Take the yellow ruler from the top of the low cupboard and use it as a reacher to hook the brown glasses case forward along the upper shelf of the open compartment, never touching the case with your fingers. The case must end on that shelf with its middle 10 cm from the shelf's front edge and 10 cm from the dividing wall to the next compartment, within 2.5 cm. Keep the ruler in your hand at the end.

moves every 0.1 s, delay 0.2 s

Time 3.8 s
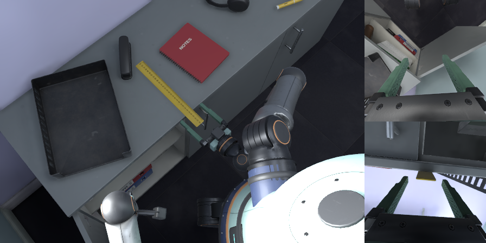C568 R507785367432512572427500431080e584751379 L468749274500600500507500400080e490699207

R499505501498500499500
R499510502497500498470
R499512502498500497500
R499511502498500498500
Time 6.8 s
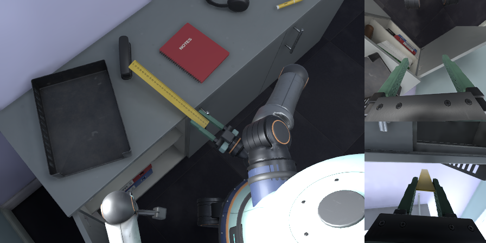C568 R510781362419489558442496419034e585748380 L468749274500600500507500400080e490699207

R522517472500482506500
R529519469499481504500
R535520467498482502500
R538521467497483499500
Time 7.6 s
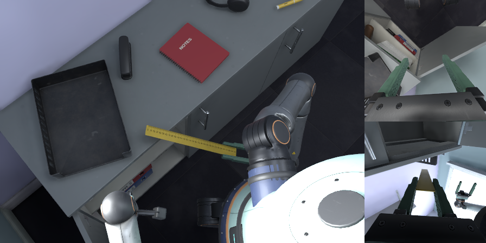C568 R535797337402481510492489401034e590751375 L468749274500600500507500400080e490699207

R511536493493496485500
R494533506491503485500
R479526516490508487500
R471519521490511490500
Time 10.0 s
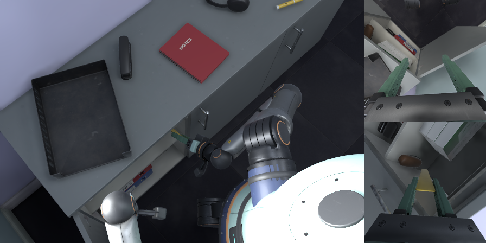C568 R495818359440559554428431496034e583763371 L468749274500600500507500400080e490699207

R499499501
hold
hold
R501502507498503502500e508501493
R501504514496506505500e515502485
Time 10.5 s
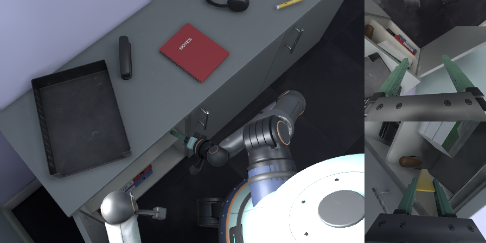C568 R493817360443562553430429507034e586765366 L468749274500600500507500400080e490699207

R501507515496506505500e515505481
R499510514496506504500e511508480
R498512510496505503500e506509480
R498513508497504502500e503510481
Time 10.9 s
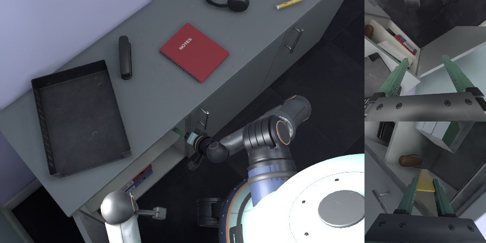C568 R493819365443562554434426515034e591766361 L468749274500600500507500400080e490699207

R497512505498503500500e500510485
R497511503498501499500e497508490
R500508499497500497500e499504493
R503503496497499496500e501502496
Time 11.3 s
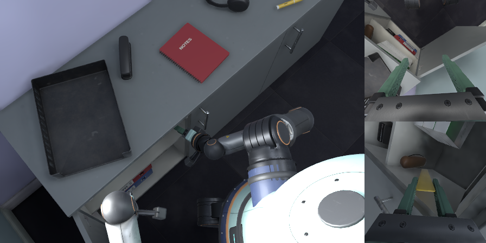C568 R492824368445563555437425522034e592770353 L468749274500600500507500400080e490699207

R505497493498498495500e502498500
R507494492498497495500e503495505
R508493491499496494500e502493508
R509494491499495493500
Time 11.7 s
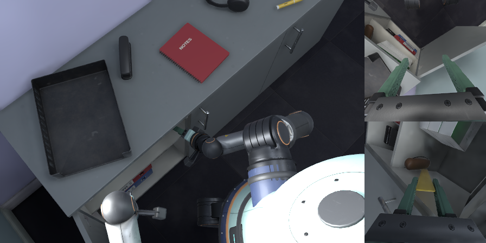C568 R493826368448568552434429525034e593771352 L468749274500600500507500400080e490699207

R507494489499495493500
R504494487499496495500
R498494485497499498500
R493495485496501501500
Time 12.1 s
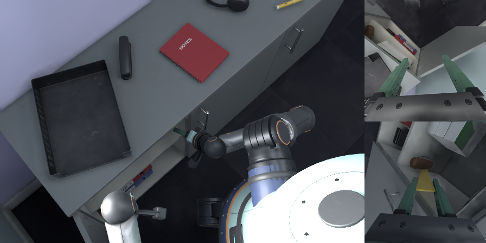C568 R496823364451573548426437522034e593768355 L468749274500600500507500400080e490698207

R491497484495502502500e491510495
R491498485496502502500
R492498486
R493498488498500501500
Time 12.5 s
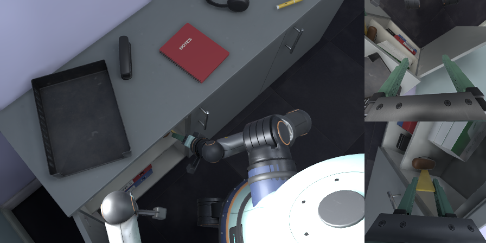C568 R495821357453576545424439524034e590772353 L468749274500600500507500400080e490699207

R495499490497499501500
R497500493498499501500
hold
hold
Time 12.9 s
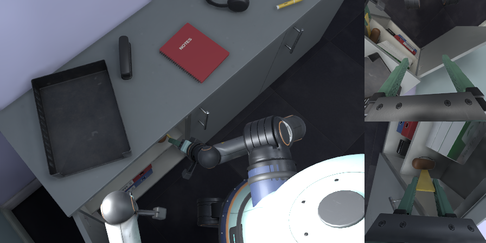C568 R492820352453577544425439527034e588776349 L468749274500600500507500400080e490699207

hold
R504498502500500501500
R509494504500499502500
R514489504501499503500e519484506
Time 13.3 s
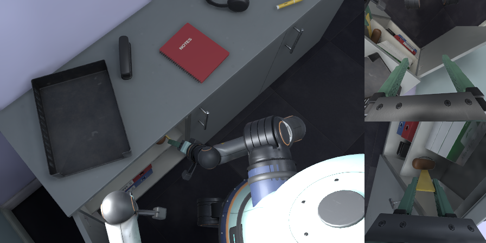C568 R492820351453577543426439527034e588776349 L468749274500600500507500400080e490699207

R518486502502499505500e524479504
R521485498502499506500e529475500
R522486495502498506500
R519489494501498505500
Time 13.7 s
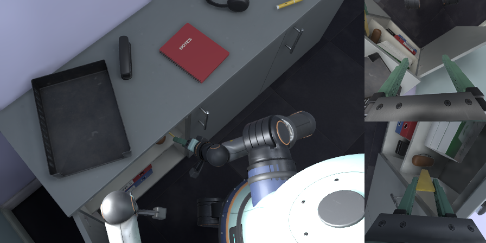C568 R498816352448574543428435526034e596769351 L468749274500600500507500400080e490699207

R513494496501499504500
R506498498
hold
R501500500
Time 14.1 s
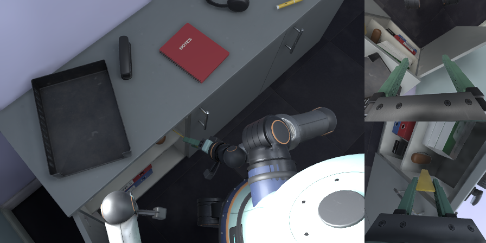C568 R505811350442569543433429523034e607759349 L468749274500600500507500400080e490699207

hold
hold
hold
hold
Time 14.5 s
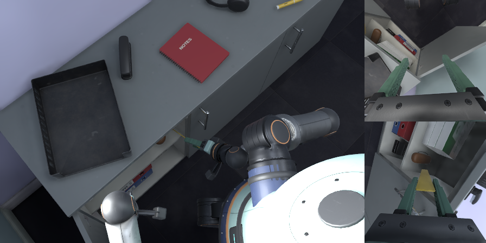C568 R506811350441569543434429523034e607758348 L468749274500600500507500400080e490699207

hold
hold
hold
hold
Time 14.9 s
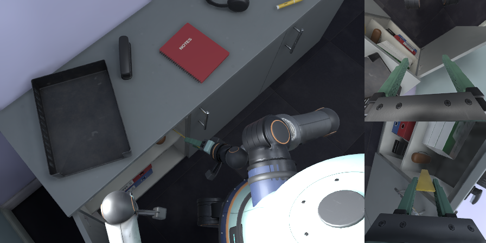C568 R506811350441569543433429523034e607758348 L468749274500600500507500400080e490699207

hold
hold
hold
hold
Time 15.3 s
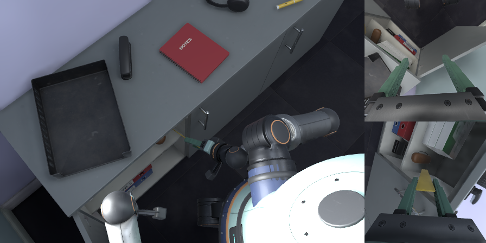C568 R506811350441569543433429523034e607758348 L468749274500600500507500400080e490699207

done
